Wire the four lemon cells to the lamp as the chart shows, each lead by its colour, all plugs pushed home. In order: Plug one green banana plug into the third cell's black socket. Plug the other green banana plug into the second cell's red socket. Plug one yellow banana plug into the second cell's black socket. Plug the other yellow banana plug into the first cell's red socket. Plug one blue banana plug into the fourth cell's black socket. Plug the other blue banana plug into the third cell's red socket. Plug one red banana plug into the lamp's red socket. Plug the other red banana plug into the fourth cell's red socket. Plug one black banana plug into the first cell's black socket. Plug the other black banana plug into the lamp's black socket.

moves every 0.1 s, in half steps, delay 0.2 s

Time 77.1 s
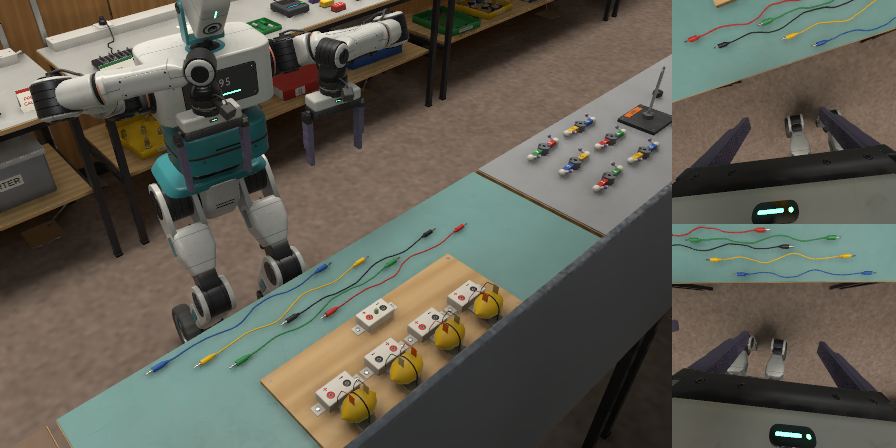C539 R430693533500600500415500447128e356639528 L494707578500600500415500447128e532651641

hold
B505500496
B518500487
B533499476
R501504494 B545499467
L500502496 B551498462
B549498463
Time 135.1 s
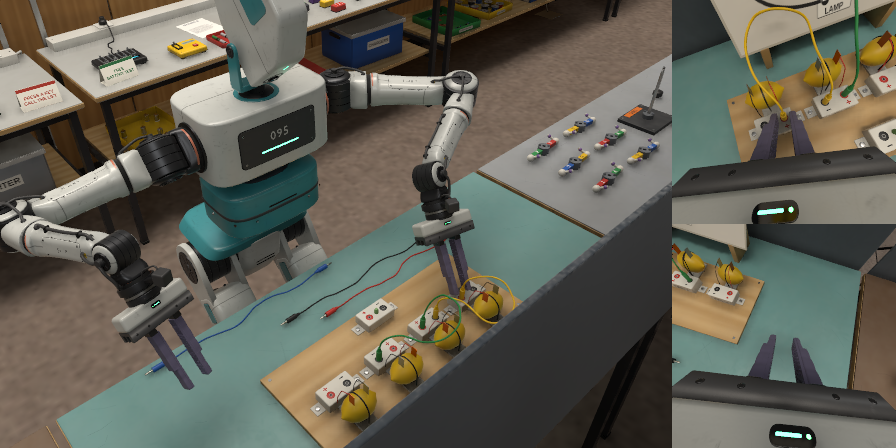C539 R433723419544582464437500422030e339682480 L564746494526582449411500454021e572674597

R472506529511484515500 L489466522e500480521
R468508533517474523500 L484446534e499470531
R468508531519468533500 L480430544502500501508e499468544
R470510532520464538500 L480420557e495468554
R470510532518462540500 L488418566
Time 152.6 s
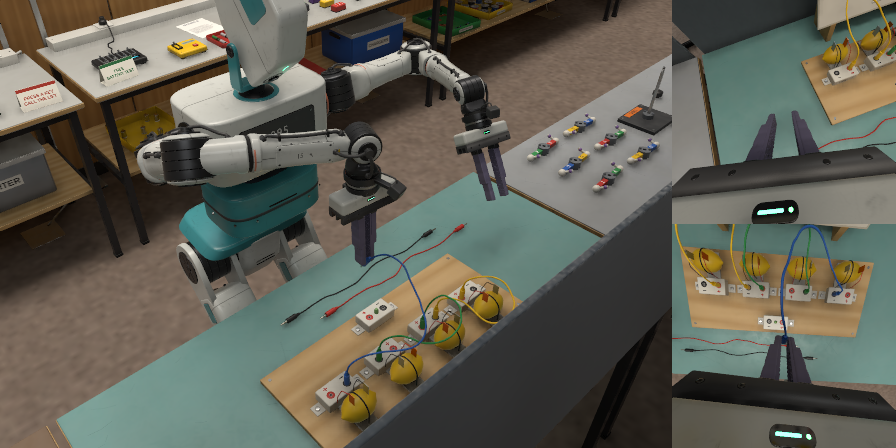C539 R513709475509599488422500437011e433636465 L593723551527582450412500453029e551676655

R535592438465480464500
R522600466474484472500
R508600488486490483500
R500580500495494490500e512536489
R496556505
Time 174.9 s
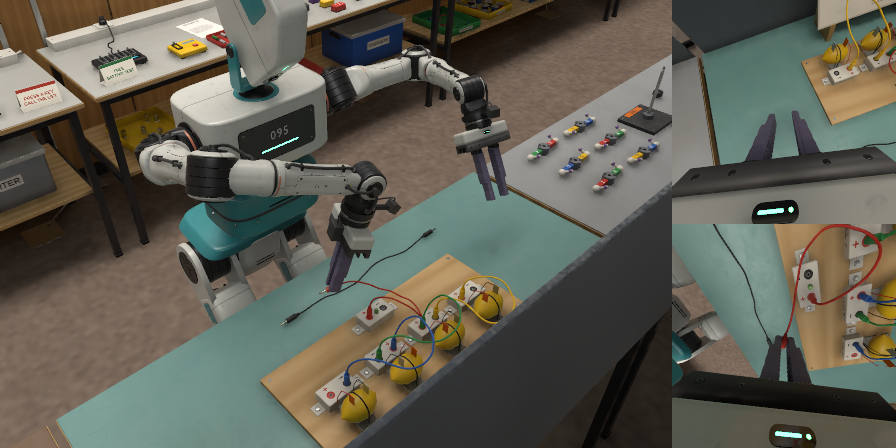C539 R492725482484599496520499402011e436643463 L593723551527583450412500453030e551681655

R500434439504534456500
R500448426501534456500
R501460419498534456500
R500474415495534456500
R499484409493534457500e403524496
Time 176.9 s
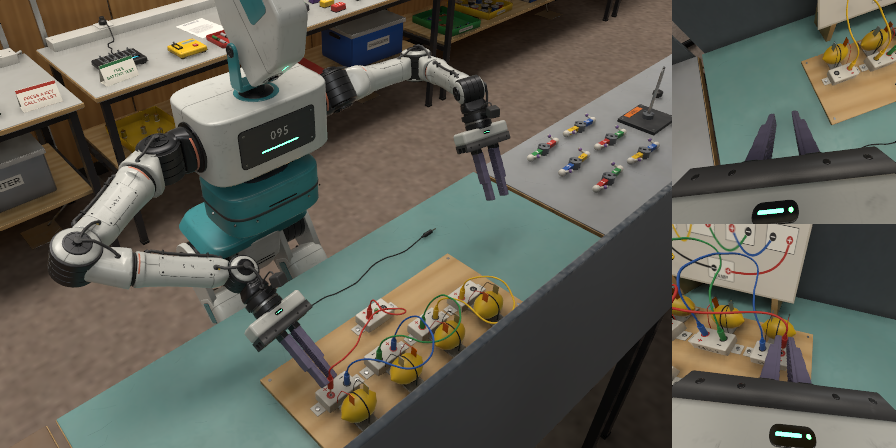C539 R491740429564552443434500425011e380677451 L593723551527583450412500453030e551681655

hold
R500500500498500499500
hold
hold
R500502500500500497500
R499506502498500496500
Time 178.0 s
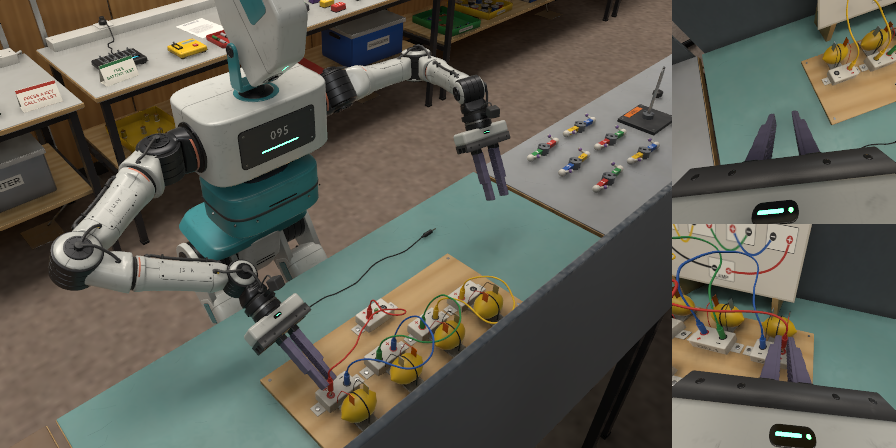C539 R491742429565549442434501425011e379679451 L593723551527583450412500453030e551681655

hold
hold
R500510500
R500520500
R500526500503500503500e510504498
R500528500e508500497
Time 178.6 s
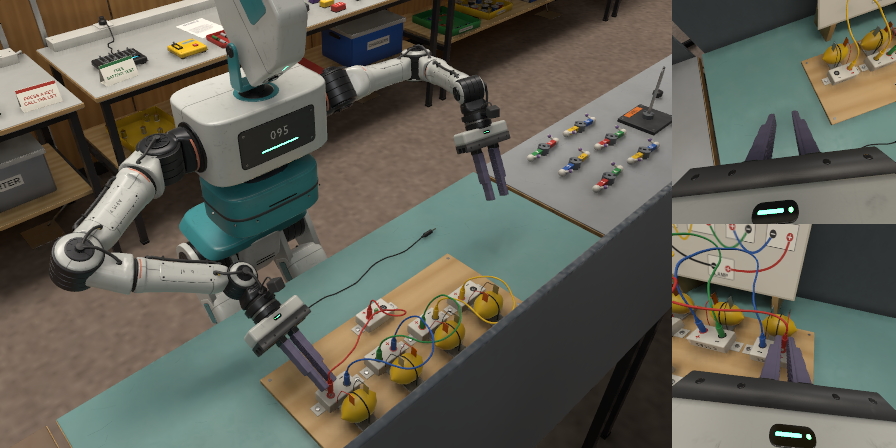C539 R490743429565549442434500425011e380681451 L593723551527583450412500453030e551681655

R499526502
R499528502
R497530503
R497520503
R499514502
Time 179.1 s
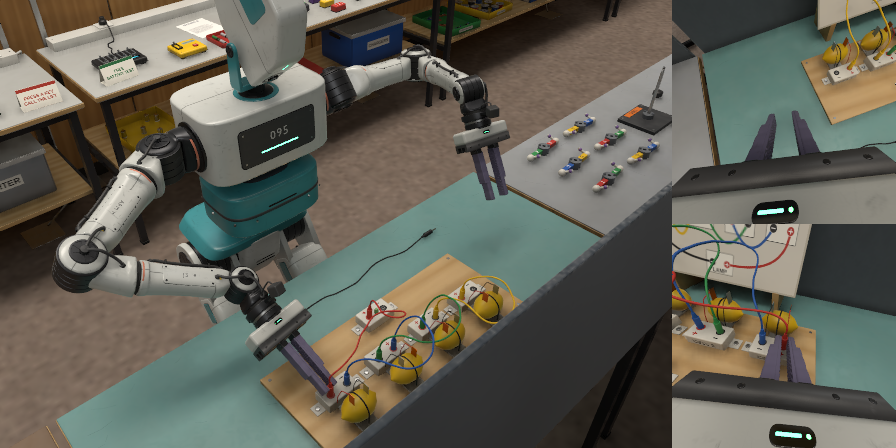C539 R491746429566548442433500425011e381681451 L593723551527583450412500453030e551681655

R499506502505500504500
R499498502503500503500
R499494502
R499492502500500500500
hold
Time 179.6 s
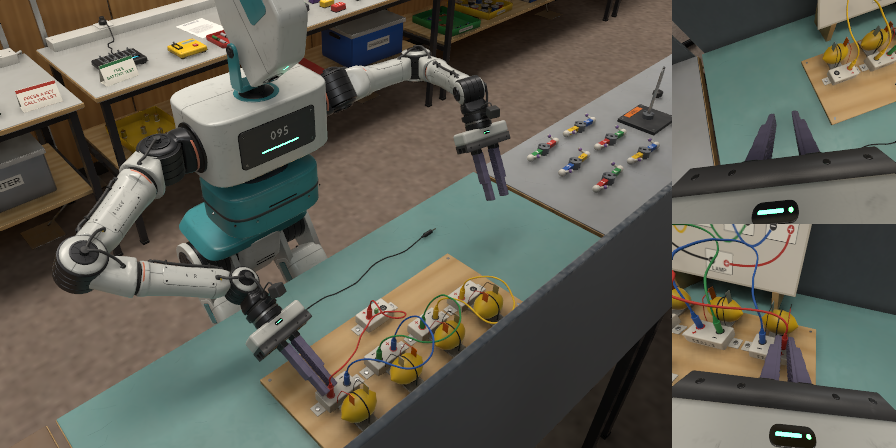C539 R491746429565550442433500425011e381681451 L593723551527583450412500453030e551682655

hold
R499492502498500499511
hold
hold
hold
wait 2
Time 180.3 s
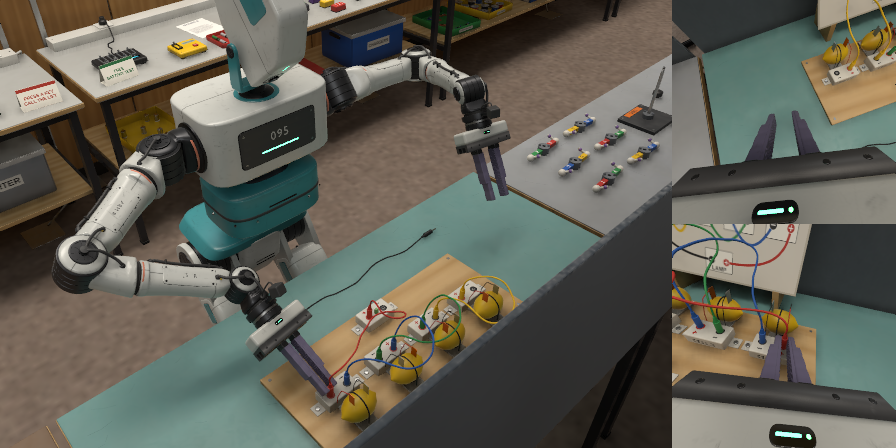C539 R491745429565549442434500425022e381681451 L593723551527583450412500453030e551681655

R501502498
hold
hold
hold
R491486508 L482502503507508504500
R480468517 L462506504516516509500
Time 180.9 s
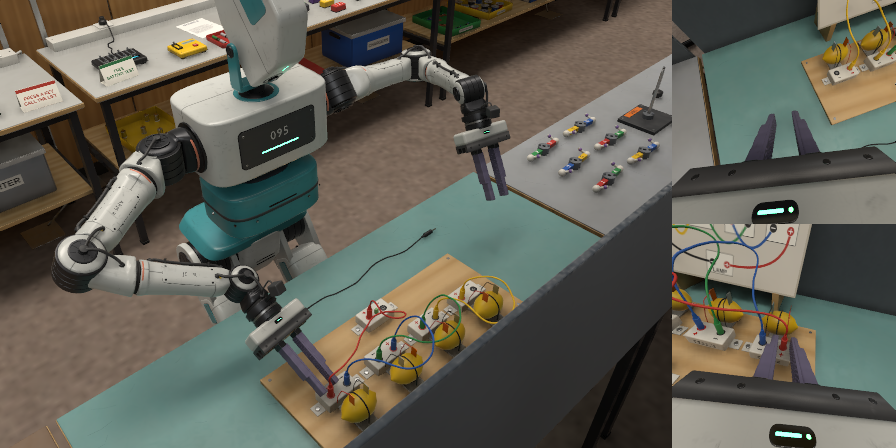C539 R491745429565549442433500425022e381681451 L593723551527583450412500453030e551681655

R471450525 L456506505528526511500
R462438531503500503508e458466514 L458506506536532513500
R462438531512500513500 L461506506536534513500
R464442530520500526500 L464508505535532509500
R449448519526498531500 L466508505534532506500
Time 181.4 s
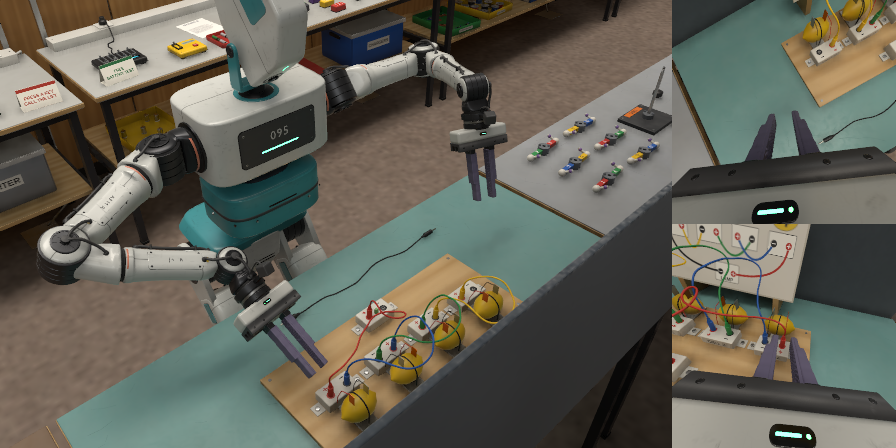C539 R482731436563554444433501425023e371673454 L582725553508595470403500476030e559671645

R426456502529498533500 L465510507539532504500
R411466486525498529500 L462510507541534501500
R404480470519496521500 L462512507541534499500e521448418
R400492456514496515500 L462514507541534496500
R401500446508498509500 L464514505541536493500
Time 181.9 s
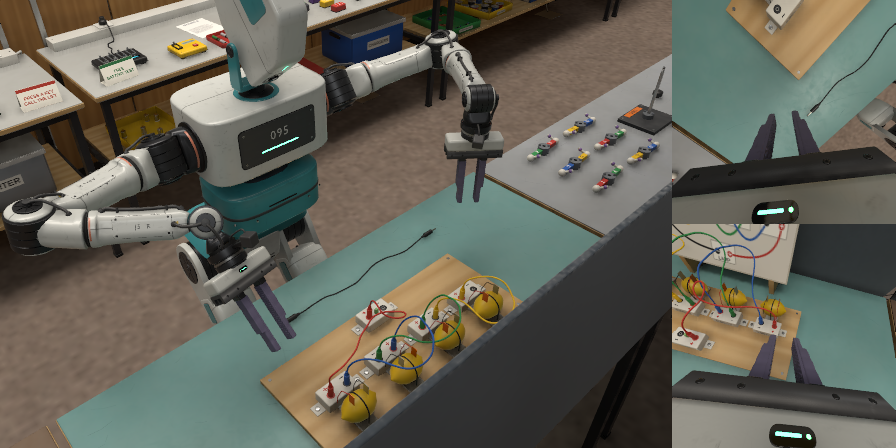C539 R462721435546579460435500424030e355667463 L572728555501600506400500508030e567657625

R405508444503498505500 L465518507540536490500
R414512447 L467520508539536489500
R430508455 L467520508539536486500
R448508465499500502500 L469524508539534483500e488484392
R467506477 L472528508535534480500
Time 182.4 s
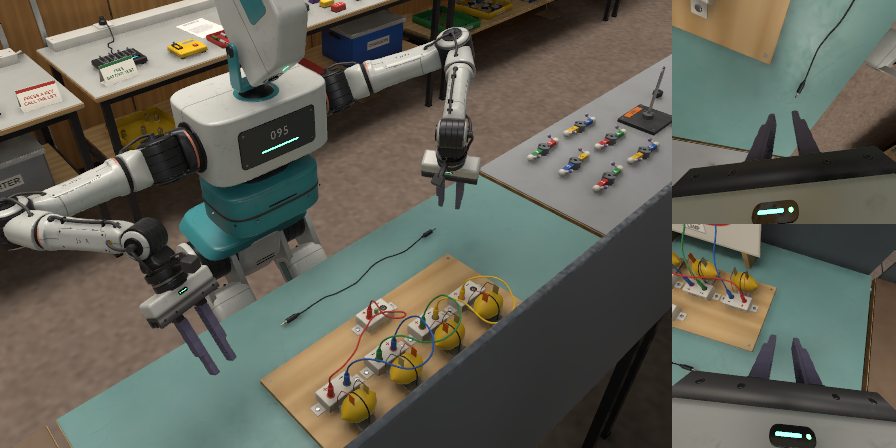C539 R437722421544583465437500423030e341677477 L562732557519589541409500542030e568649598

L476528506532536478500
R498500499500500500500 L478532507532536475500
L481538507531536474500
L483540507524528478500
L489542506512516486500
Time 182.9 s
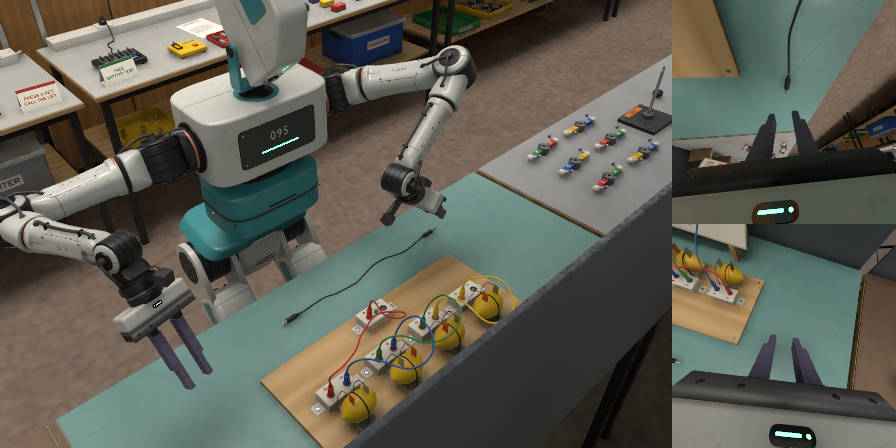C539 R433723419544583465437500422030e339678479 L556740558550567554427500568030e560653567

L495534506504506495500
L497520503
L499508502500500500500
hold
hold
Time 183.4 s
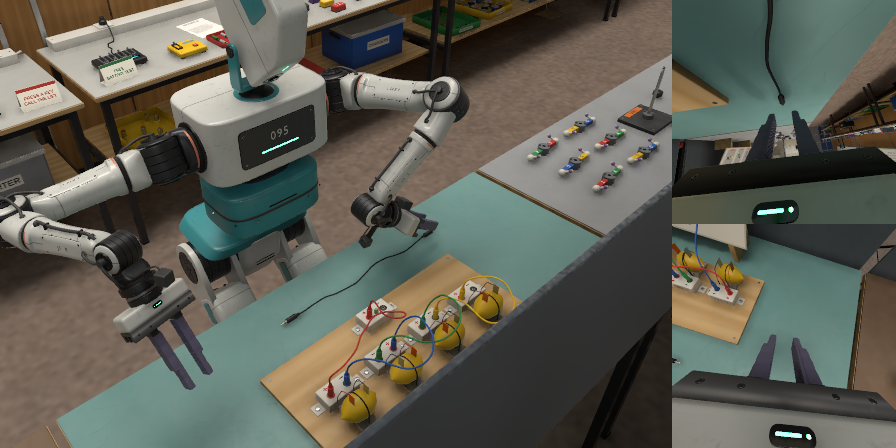C539 R433723419544583465437500422030e339678479 L554749560562557553435500576030e557660558

L500500500
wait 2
L498512499
L498522499
L500526500
L501526498e495512490
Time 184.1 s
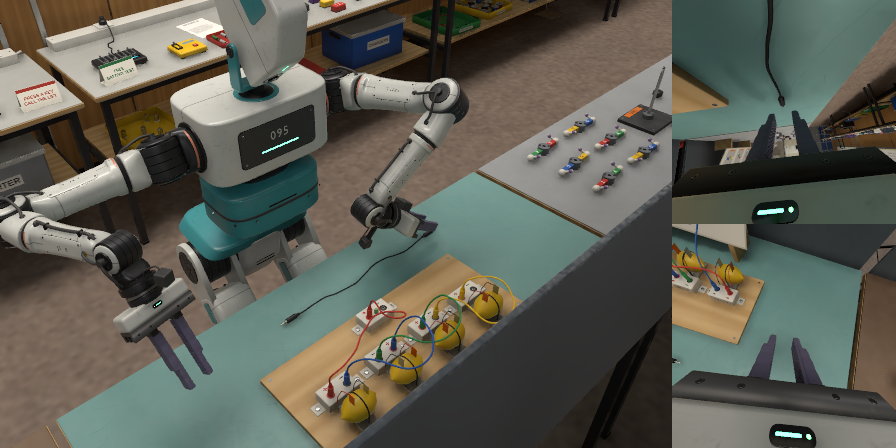C539 R433723419544583465437500422030e339678479 L554750560562557553435500576030e557662557

L500522500
L498514499
hold
L500502500
L500502500500502500470
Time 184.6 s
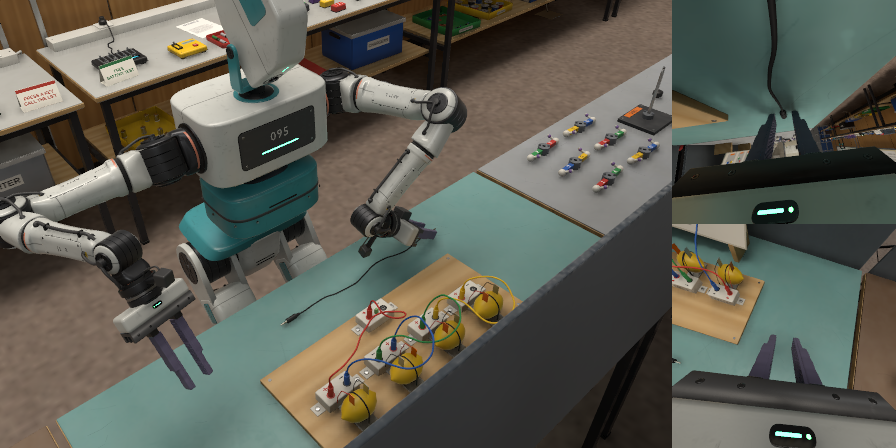C539 R433723419544583465437500422030e339679479 L554756559562557553435500576030e556665555

hold
L500500500
hold
hold
hold
